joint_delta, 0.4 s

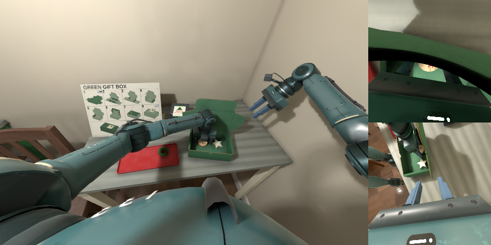R joints 71 29 -50 51 88 -96 -77, 598 -207 1000, -6 50 -86, 100 9 -1, 40. L joints 58 4 -76 59 51 -79 60, 536 1 800, 14 0 -99, 10 -100 1, 67. Torso joints 436. Base. Head 12 45. Camera 109 17 1366, 69 15 -71, 21 -98 0

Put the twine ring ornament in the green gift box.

R500500500501500500500500 L515512512537508466511500 B500500500 E500500
